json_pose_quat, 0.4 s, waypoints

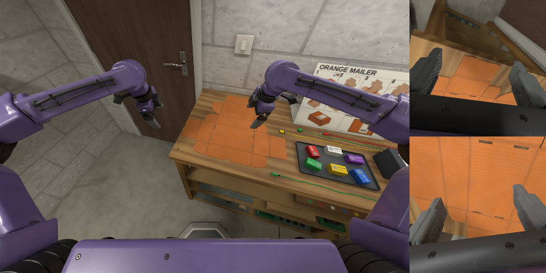R 552 -204 154, 24 7 -97, -97 0 -24, 94. L 553 198 155, 24 -7 -97, 97 0 24, 94. Base. Head 0 52. Camera 126 -1 558, 61 0 -79, 0 -100 0
{"right": {"position": [0.552, -0.204, 0.154], "rotation": [0.112, -0.704, 0.698, -0.060], "gripper": 0.094}, "left": {"position": [0.553, 0.198, 0.155], "rotation": [0.111, 0.705, 0.698, 0.062], "gripper": 0.094}, "base": [0.000, 0.000, 0.000], "head": [-0.001, 0.909]}

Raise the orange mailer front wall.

{"right": {"position": [0.552, -0.202, 0.155], "rotation": [0.111, -0.704, 0.698, -0.060]}, "left": {"position": [0.553, 0.201, 0.156], "rotation": [0.112, 0.704, 0.698, 0.061]}, "base": [0.000, 0.000, -0.103], "head": [0.001, 0.907]}
